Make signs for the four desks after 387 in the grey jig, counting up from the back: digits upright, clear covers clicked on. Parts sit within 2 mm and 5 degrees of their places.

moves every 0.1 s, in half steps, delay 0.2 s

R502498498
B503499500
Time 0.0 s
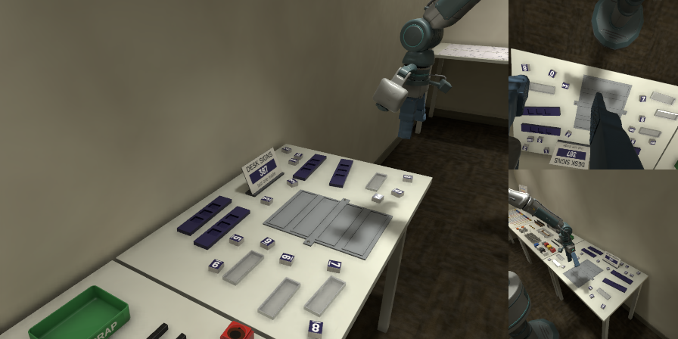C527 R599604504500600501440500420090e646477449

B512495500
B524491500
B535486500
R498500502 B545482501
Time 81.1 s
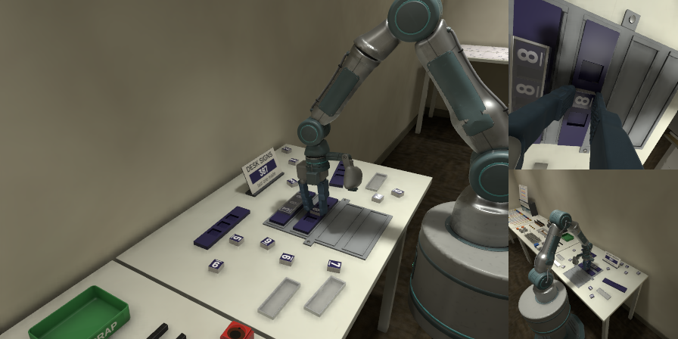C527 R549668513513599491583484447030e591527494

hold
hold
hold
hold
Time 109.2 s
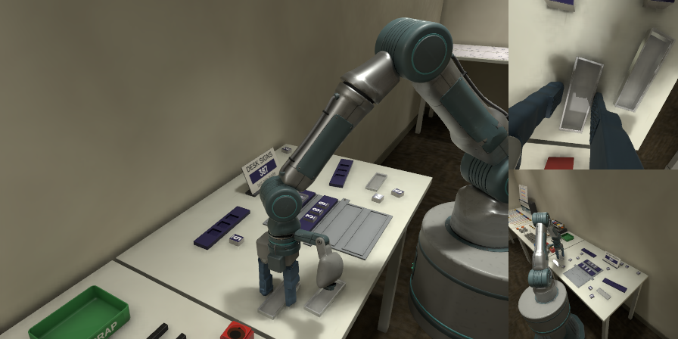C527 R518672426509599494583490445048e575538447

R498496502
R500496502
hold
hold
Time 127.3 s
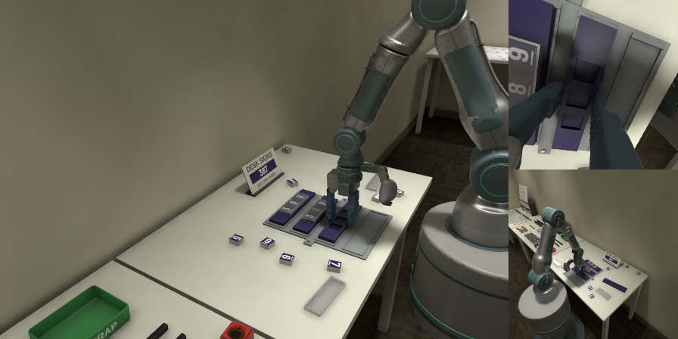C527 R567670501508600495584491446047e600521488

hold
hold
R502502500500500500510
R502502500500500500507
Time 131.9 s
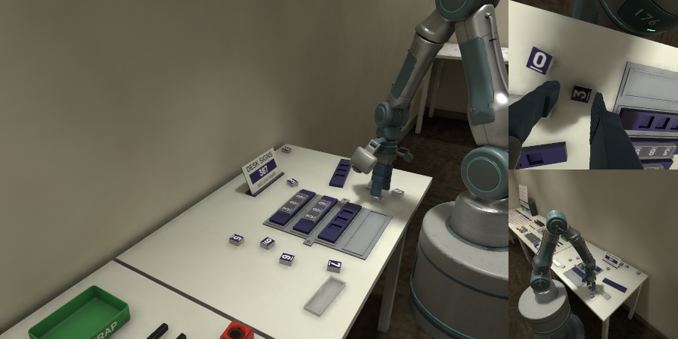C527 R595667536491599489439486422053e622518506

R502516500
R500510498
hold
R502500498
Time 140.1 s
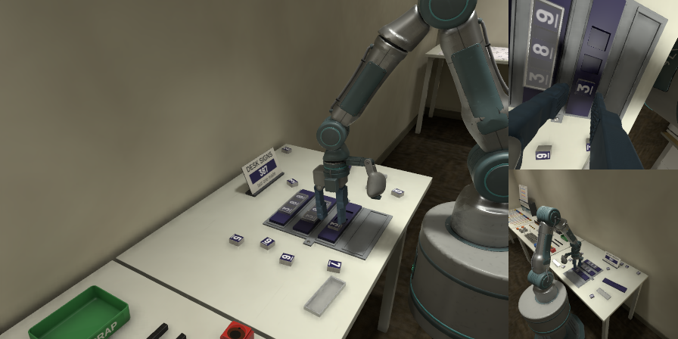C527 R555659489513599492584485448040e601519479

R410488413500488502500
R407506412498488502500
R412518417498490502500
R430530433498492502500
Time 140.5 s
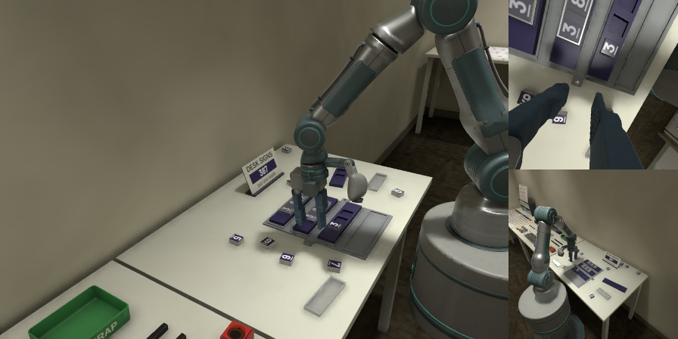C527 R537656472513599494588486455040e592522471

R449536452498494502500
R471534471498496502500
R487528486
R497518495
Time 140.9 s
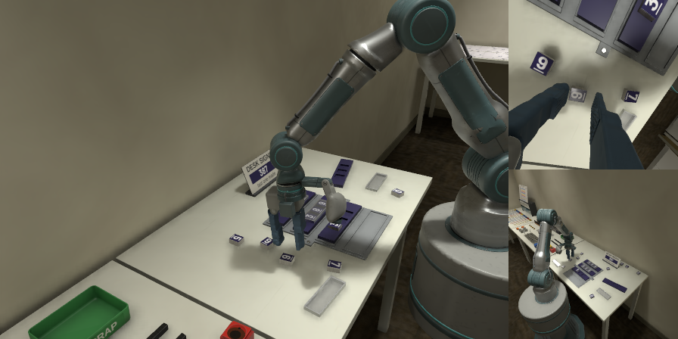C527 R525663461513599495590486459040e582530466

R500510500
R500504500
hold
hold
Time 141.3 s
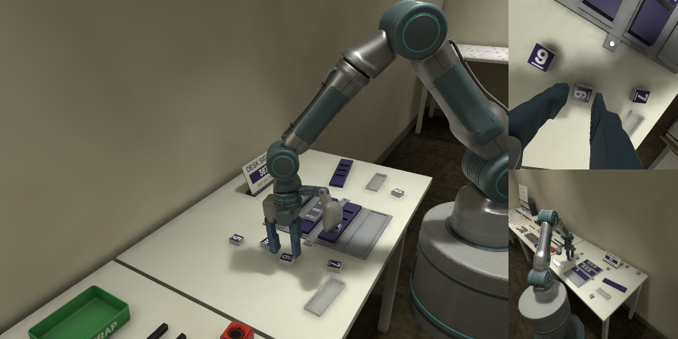C527 R524666460513599494590486460040e579531465

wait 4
R504508501500498500500
R504518501
R504522501
R502516502
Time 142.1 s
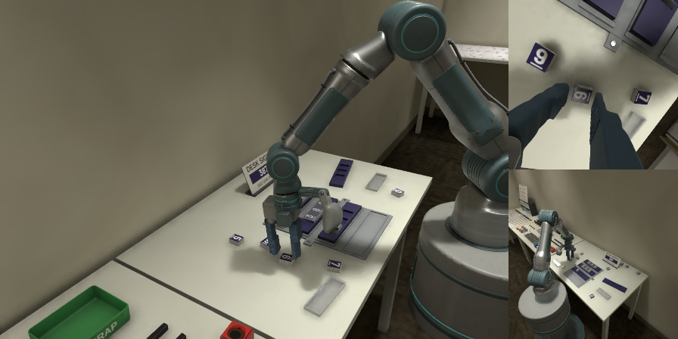C527 R524668460513599495591486460040e578532465

R502510502
hold
R502498500
hold
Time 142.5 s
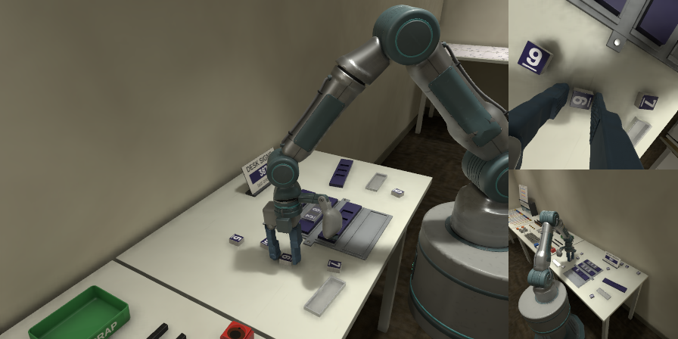C527 R524671460513599495591486460040e577534465

hold
R500498500500500500483
hold
R500498502
R500496502
hold
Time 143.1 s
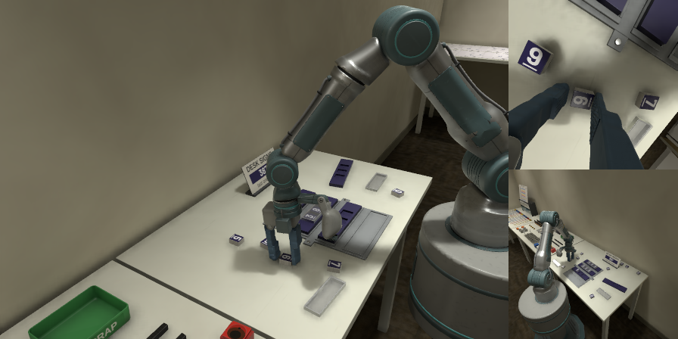C527 R524671460513599495591486460031e576534465

hold
hold
R502498502500500500490
hold
hold
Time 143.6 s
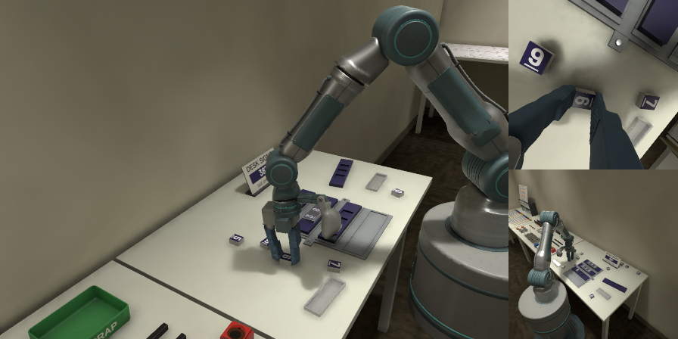C527 R524671460513599495591486460031e576534465

hold
R502488500
R502476500
R507458505
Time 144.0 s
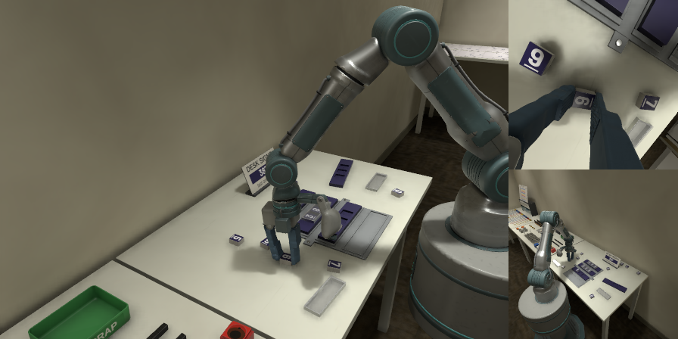C527 R524671460513599495591486460030e577534465

R517444515500502502500
R539438539498504502500
R563442562499506504500
R581458581497508505500
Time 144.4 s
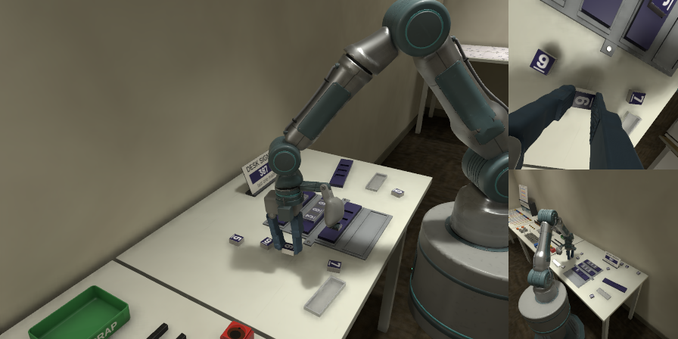C527 R527661464512599494590487459030e585527467

R588476587499510504500
R591492591499510504500
R594500592499510504500
R591510591501510504500
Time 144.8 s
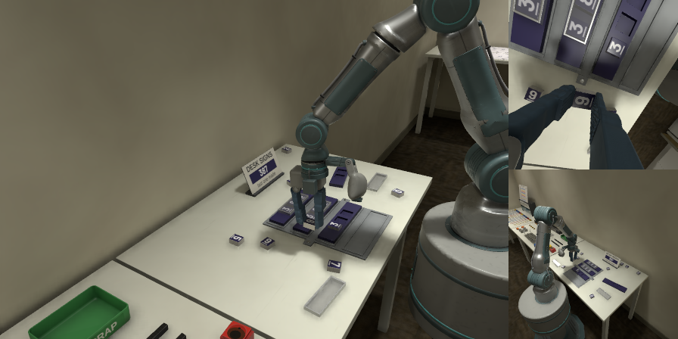C527 R544655481507599491588490454030e600518476

R586518584501508504500
R570528567501506504500
R552532550500504502500
R531532530502504500500
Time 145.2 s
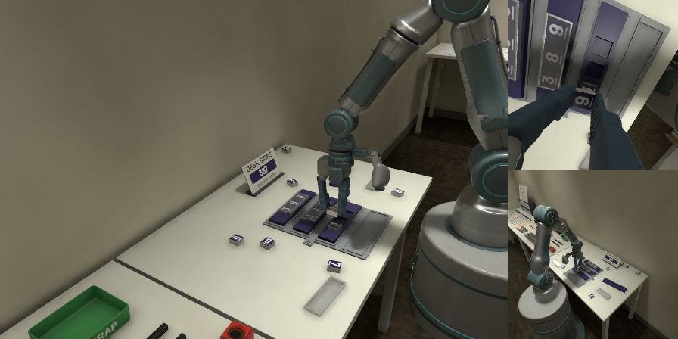C527 R561659498503599490585492449030e608516483

R516528515502502500500
R505518505
R502510500
R502504500
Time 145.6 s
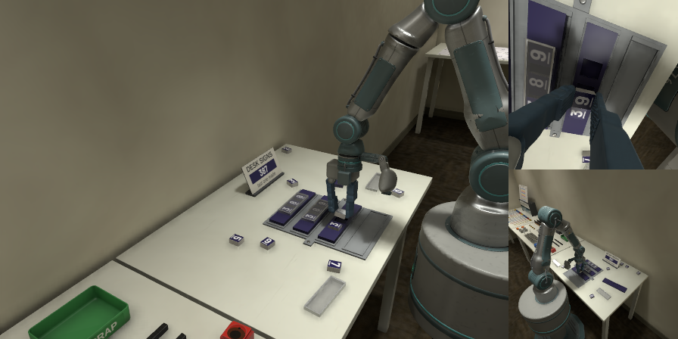C527 R565665502502599490585493447030e606518487

hold
hold
hold
hold
hold
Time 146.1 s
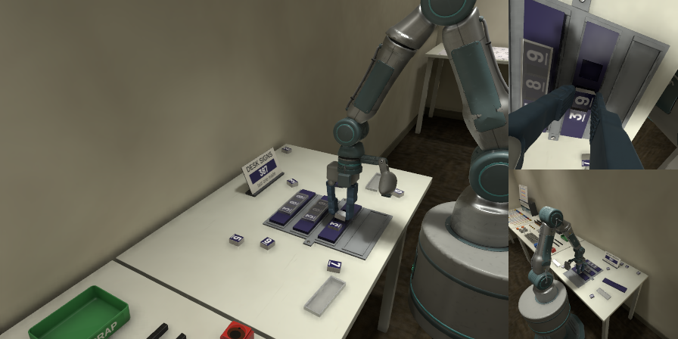C527 R565666503502599490585493447030e605518488

hold
R500504498500500498500
R498508498499500496500
R500508500
R502504502
R504502501
R506500501
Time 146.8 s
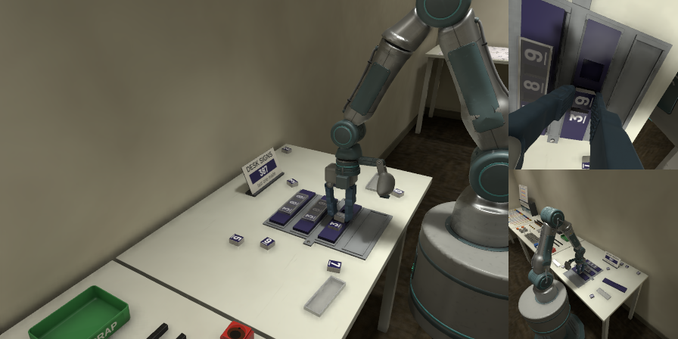C527 R565667502504599490584491447030e603519488

hold
R506498499502500498500
R504500499502500491500
R502502500502500489500
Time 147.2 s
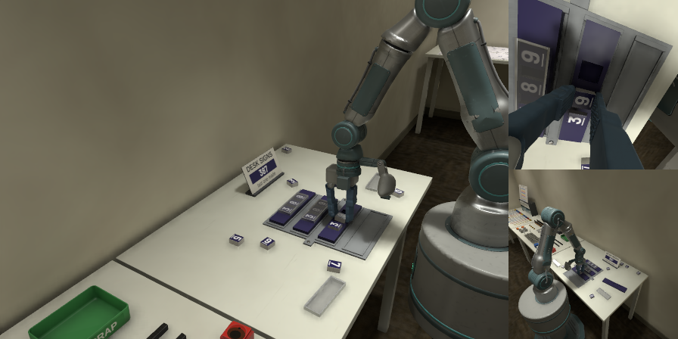C527 R566668503504599490584491447030e602519489

R498504500502500489500
R498502500502500491500
R500500500503500493500
hold
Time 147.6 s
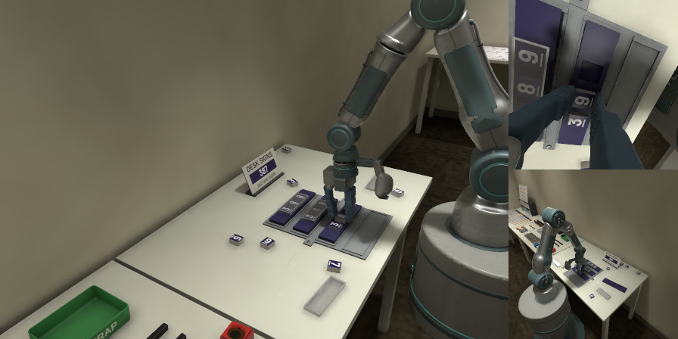C527 R566668503512599491584486447030e599521488

hold
R502500498498500500510
hold
hold
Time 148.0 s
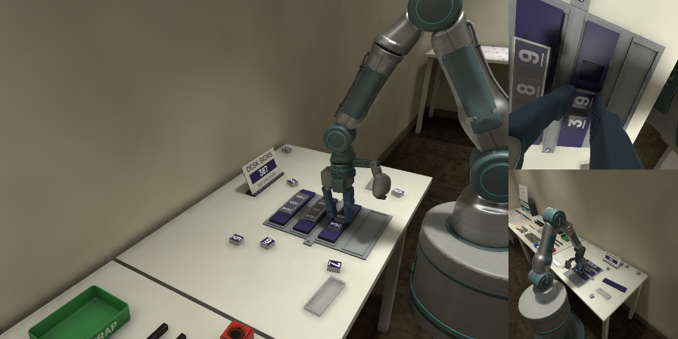C527 R565668503513599492583485447030e598521488

hold
R500500500500500498500
R502496500
hold
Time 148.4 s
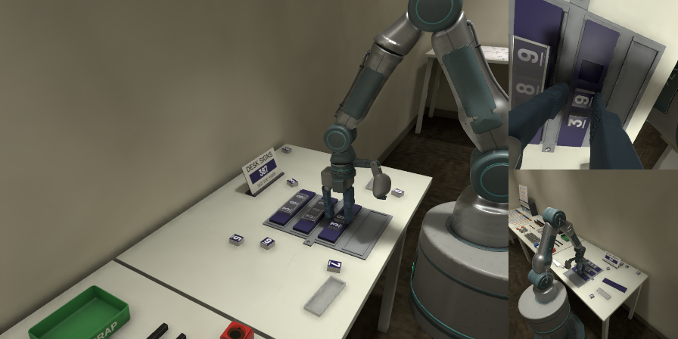C527 R565669502514599492583484447040e598522488

hold
hold
R504488499
R506474501
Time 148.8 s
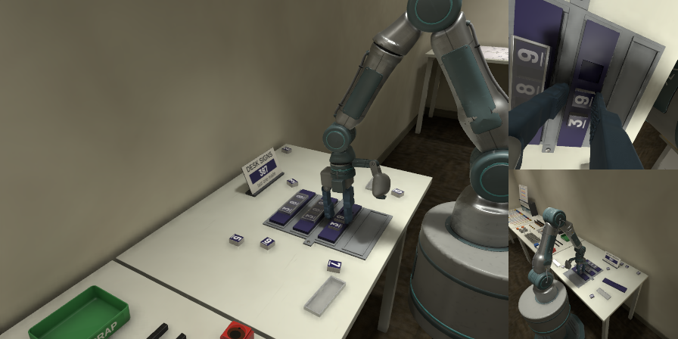C527 R565668502514599492583484447040e598522488

R516458507500502500500
R529448520500504500500
R559448545500510502500
R586456565500514502500
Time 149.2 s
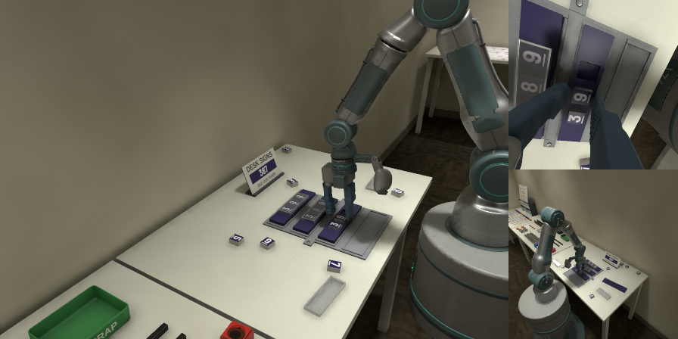C527 R567663503514599492583484446040e606518487

R603472580500518500500
R608486585502518500500
R613496586502518500500
R613502586502518500500
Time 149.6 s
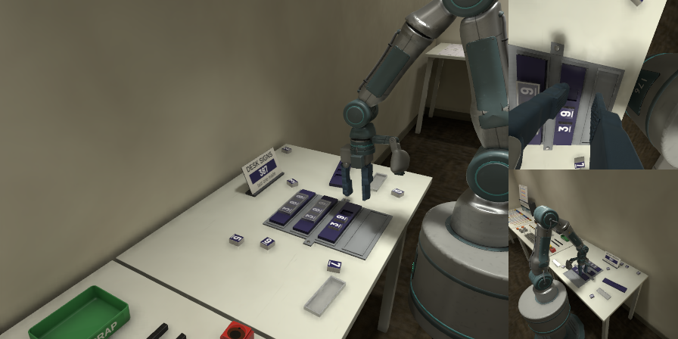C527 R585655517511599490577485438040e620513489

R610510585502518498500
R605520580503516497500
R588530565503514497500
R566538549504510499500
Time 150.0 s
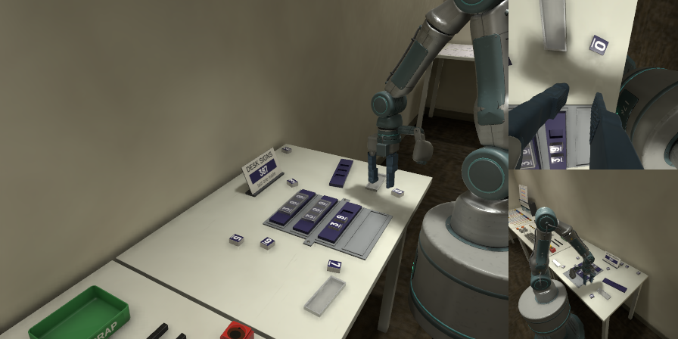C527 R607656535509599488568485429040e628514497

R539538530503506497500
R522532516502504498500
R507520505
R502512502
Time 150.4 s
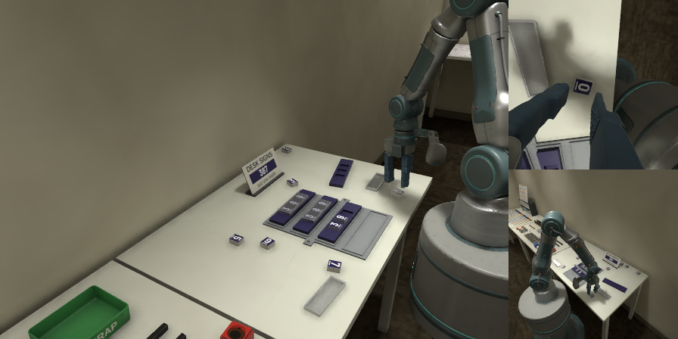C527 R620664544508599489563486424040e630518508

hold
hold
hold
hold
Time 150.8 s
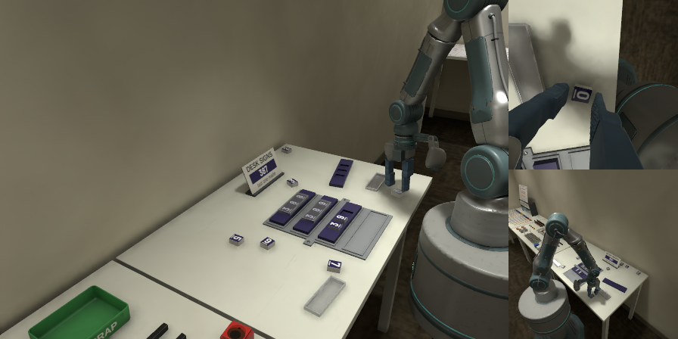C527 R620666545509599489563486424040e629519510

hold
R499498496
hold
hold
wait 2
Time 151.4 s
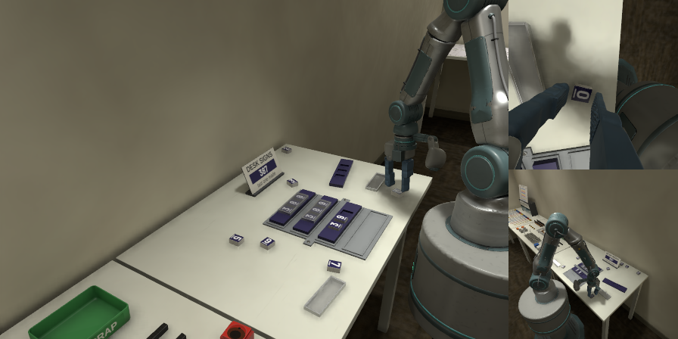C527 R620666545509599489563486424040e629519510

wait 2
R502508498
R502518498
R502522498500498500500
R502516498
R502510498
hold
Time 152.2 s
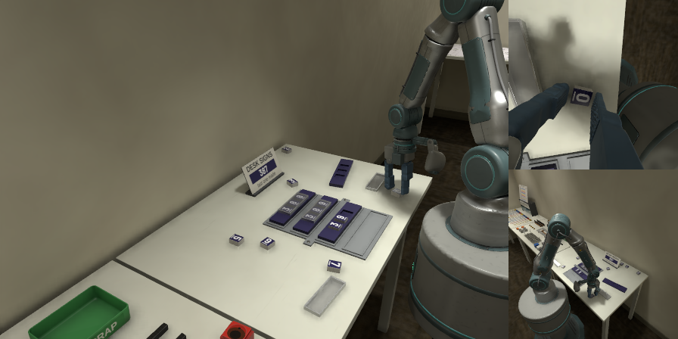C527 R620670545509599489564486424040e628521513

R500500498
hold
hold
hold
R500498500502500500483
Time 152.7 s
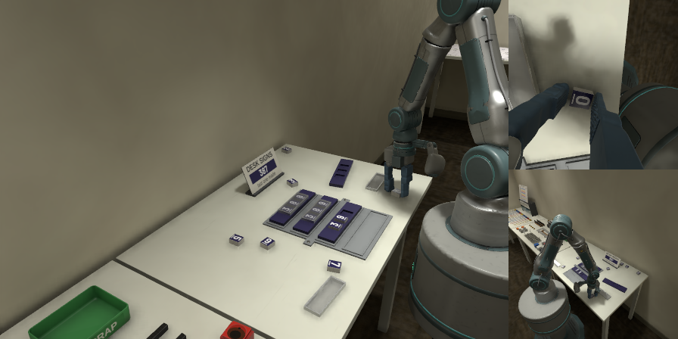C527 R620671545509599489564486424040e627521514

hold
R498496500
hold
hold
hold
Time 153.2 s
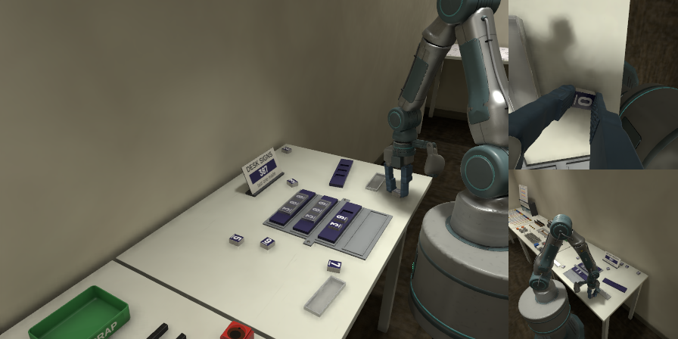C527 R620671545509599490564486424031e627521514

R500488498
R500476498500502500490
R495456495500508500500
R488440492500518502500
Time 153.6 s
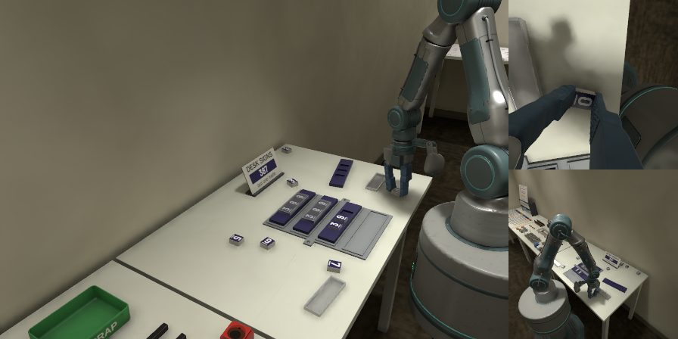C527 R620669545509599490563486424031e628520512

R472434484500540502500
R458442474500564502500
R444460469500580502500
R441474466501588504500
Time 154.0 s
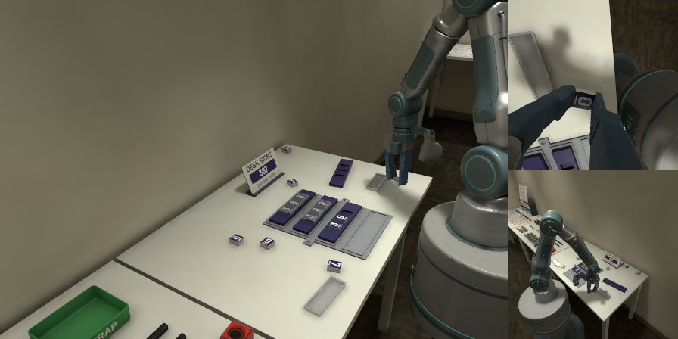C527 R614657542505599488540487409030e631515500

R439484464501590504500
R439488464501590504500
R439494464503590503500
R439496464503592503500
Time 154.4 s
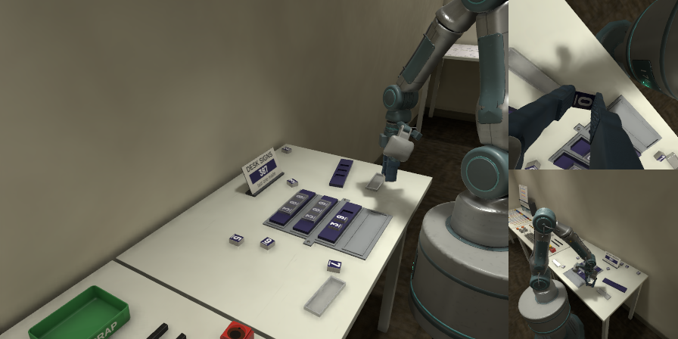C527 R602653536496599489479489403030e630512493

R439496464503592503500
R439498466502592502500
R440502468504590501500
R442506468504586499500
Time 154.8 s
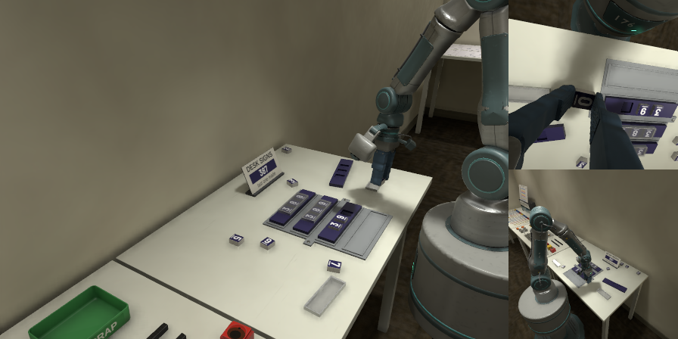C527 R589653529490599496423490436030e629511487

R444506467504584499500
R446508469502582500500
R446512469502580500500
R447516471502580500500
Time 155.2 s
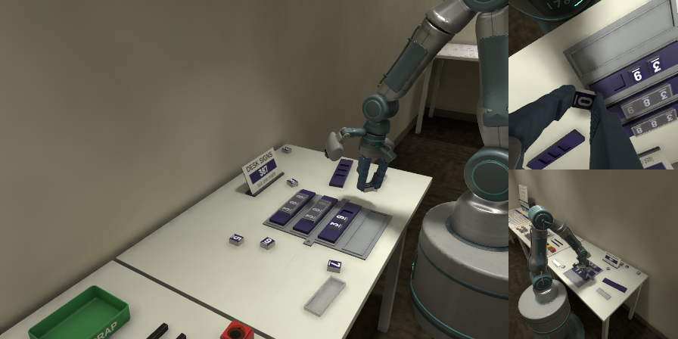C527 R577654522492600505401492491030e624512485

R451524472502576500500
R460532476502564500500
R472534484502546500500
R486532491500526500500
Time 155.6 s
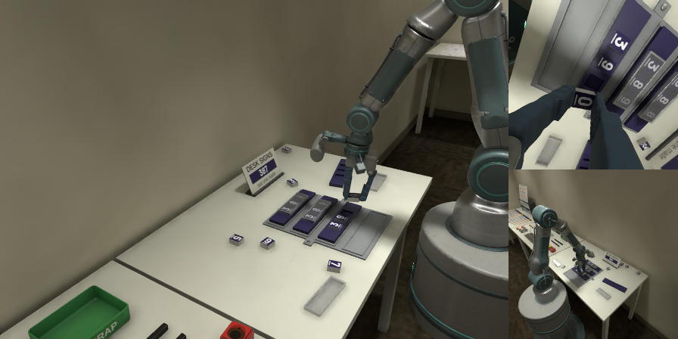C527 R567660517497600509409493542030e613515485

R495524497500512500500
R500514500
R500506500
hold
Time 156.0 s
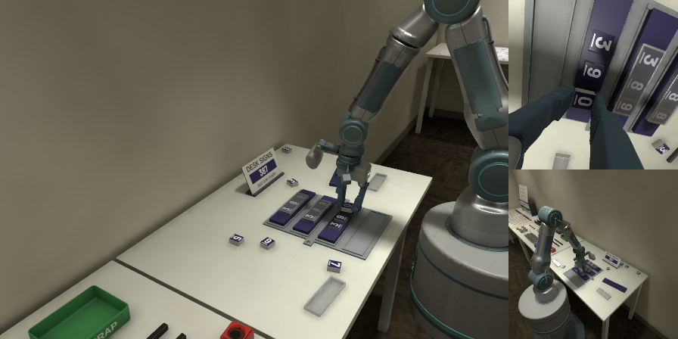C527 R564665516498600510415493553030e606518488

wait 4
R504498499
hold
hold
hold
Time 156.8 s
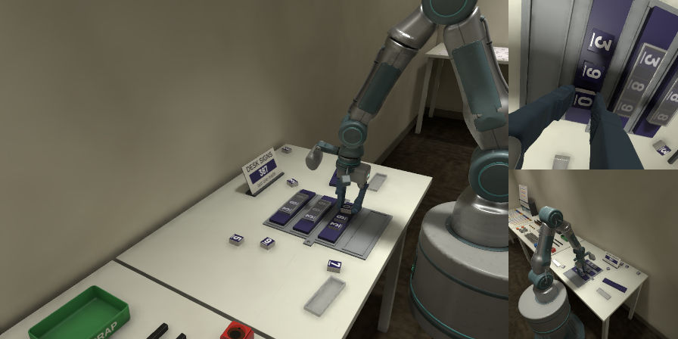C527 R565666516498600510415493553030e606518488

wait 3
R500504502501500504500
R501508504503500505500
R500508502
R500504500
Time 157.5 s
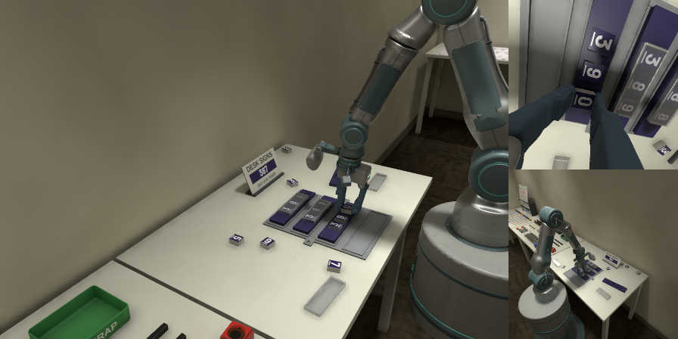C527 R564667516496599511415491553030e605518488

R498502498
R496500499
R495500497498500502500
R498500498499500504500
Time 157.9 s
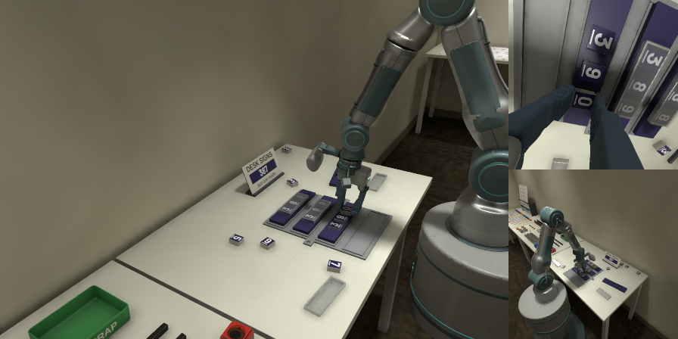C527 R564667516496599511416491553030e604519488

R500500500498500509500
R500502500499500513500
R502502502499500513500
R502500502498500511500
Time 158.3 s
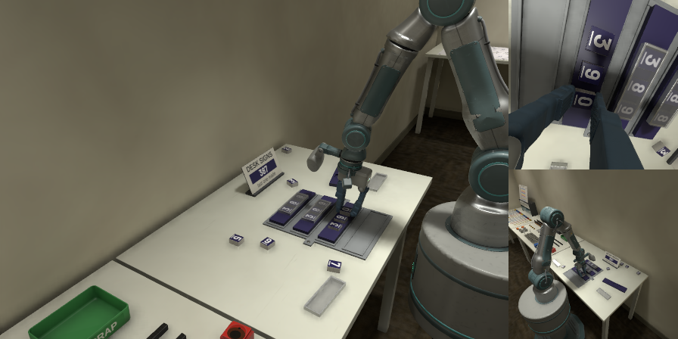C527 R564668516491599510416487553030e605518489

hold
R502500502
R502500500
hold
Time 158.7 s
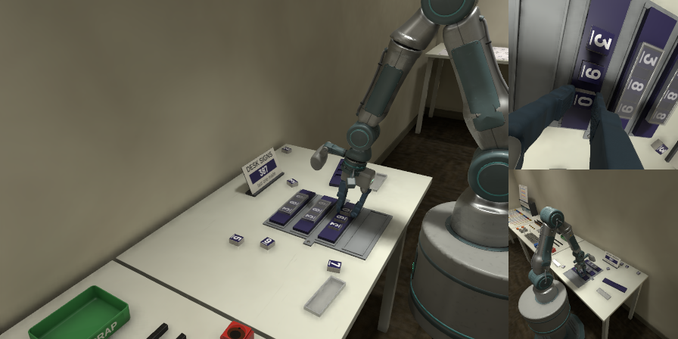C527 R564668516487599509417484553030e606518490

R502500500500500502500
hold
hold
hold
R502500500500500500517
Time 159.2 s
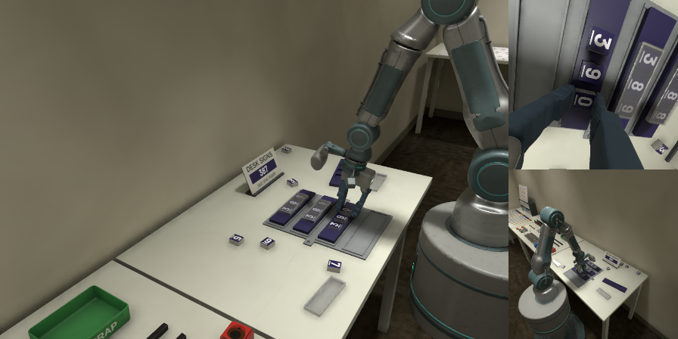C527 R564668516486599509417484553030e607518490

hold
hold
hold
hold
hold
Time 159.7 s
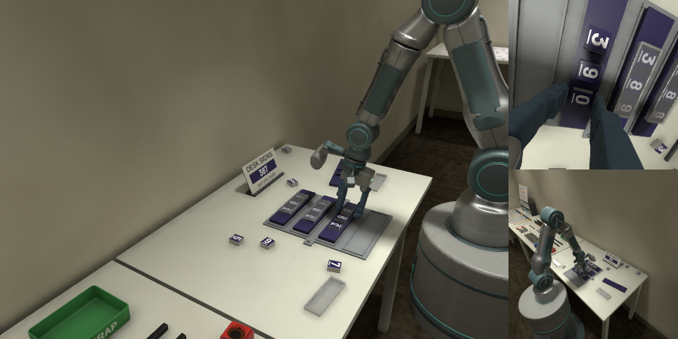C527 R564668516486599508417484553048e606518490

hold
hold
R500486500
R500474502
R506458511
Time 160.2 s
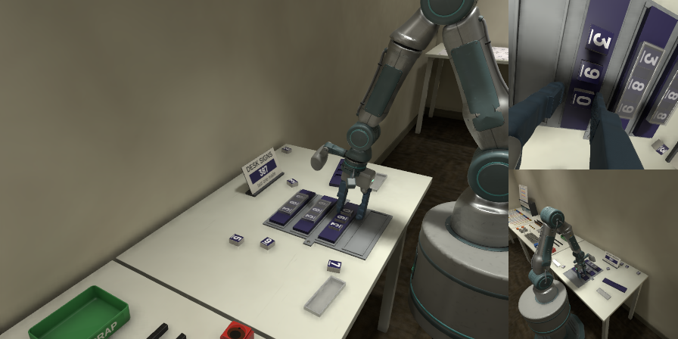C527 R564668516486599508417484553048e607518490

R518448527
R537448557
R557456586500500498500
R570472606497498497500
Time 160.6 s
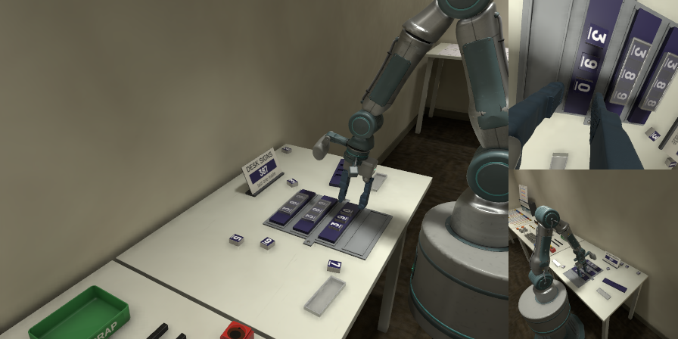C527 R568658522486599509417484553048e617514487

R576486615
R577496618499498496500
R577502618
R576512615501500494500
